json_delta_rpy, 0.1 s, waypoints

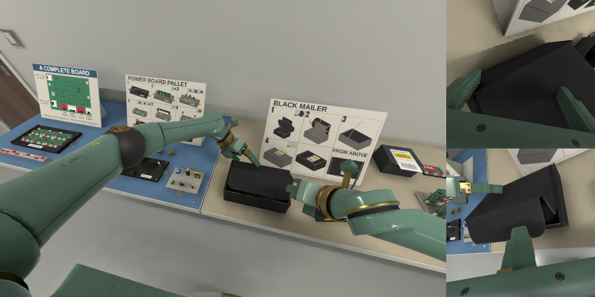R 406 -109 206, 57 38 -72, 9 -91 -41, 0. L 569 30 99, 2 -63 -78, -49 -69 54, 108. Base. Camera 113 18 632, 68 16 -72, 23 -97 0

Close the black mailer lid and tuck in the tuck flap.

{"right": {"position": {"x": -5.9, "y": 73.8, "z": 14.9}, "rotation": {"roll": -0.2, "pitch": 10.9, "yaw": 0.5}}, "left": {"position": {"x": 0.1, "y": 0.0, "z": -0.5}, "rotation": {"roll": 0.3, "pitch": -0.1, "yaw": 0.3}}, "base": {"forward": 0.5, "left": -0.4, "turn_left": 0.0}}
